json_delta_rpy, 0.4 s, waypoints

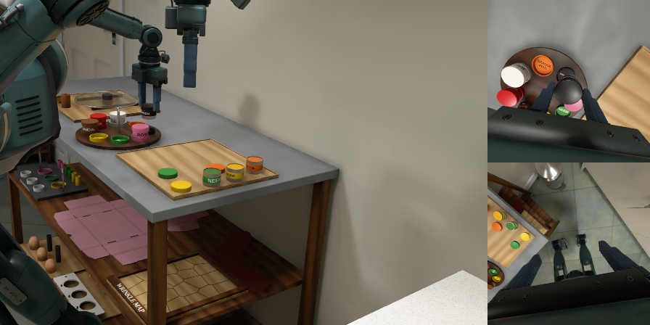R 413 -55 1168, 0 0 -100, 0 -100 0, 110. L 288 634 925, -1 0 -100, 73 -69 -1, 51. Base. Camera 416 -1039 1368, 10 93 -35, 99 -8 6

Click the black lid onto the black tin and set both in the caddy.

{"right": {"position": {"x": 0.3, "y": 0.1, "z": -0.2}}, "left": {"position": {"x": -6.0, "y": 2.5, "z": 0.6}, "rotation": {"roll": 0.0, "pitch": 0.1, "yaw": 0.2}, "grip": 0.36}, "base": {"forward": -0.1, "left": 0.0, "turn_left": 0.0}}
